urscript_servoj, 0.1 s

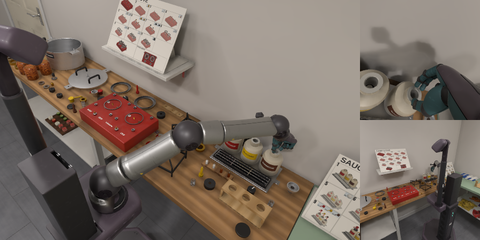R joints 41 55 10 39 6 52 -25, 680 -401 150, 0 0 -100, 97 -26 0, 24, tips 15 27 124, 24 66 125, 7 67 126, -10 40 65, -22 40 58. Torso joints 616. Base. Camera -200 -519 942, 60 46 -65, 64 -77 5
servoj([0.7154, 0.9597, 0.1832, 0.6874, 0.1076, 0.9018, -0.4340])
rq_move(190)
set_thumb([0.015, 0.027, 0.124])
set_index([0.024, 0.066, 0.125])
set_middle([0.007, 0.067, 0.126])
set_ring([-0.010, 0.040, 0.065])
set_little([-0.022, 0.040, 0.058])
set_torso([0.616])
set_base([0.000, 0.000, 0.0000])

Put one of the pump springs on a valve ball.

servoj([0.7460, 0.9028, 0.2240, 0.7094, 0.1258, 0.9619, -0.5130])
rq_move(172)
set_thumb([0.015, 0.024, 0.124])
set_index([0.024, 0.070, 0.125])
set_middle([0.007, 0.070, 0.125])
set_ring([-0.010, 0.041, 0.065])
set_little([-0.021, 0.039, 0.058])
